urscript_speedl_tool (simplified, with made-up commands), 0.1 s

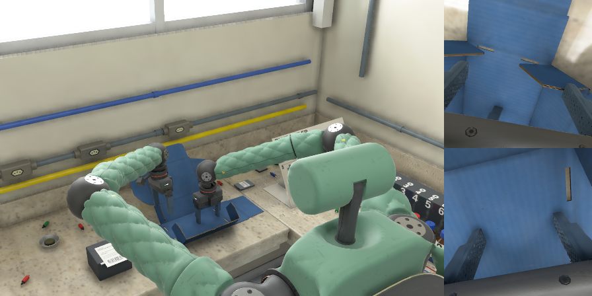R -48 1106 1596, 0 100 0, 82 0 57, 80. L -213 1011 1525, 10 98 -15, -55 18 82, 110. Base. Camera 1121, 0 45 89, 100 -1 0

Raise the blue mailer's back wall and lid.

right: speedl(in_tool([0.000, 0.000, 0.000, 0.00, 0.00, 0.00]), a=5)
right: rq_move(70)
left: speedl(in_tool([0.003, -0.117, 0.048, 0.00, 0.00, 0.00]), a=5)
left: rq_move(0)
set_base([0.000, 0.000, 0.00])
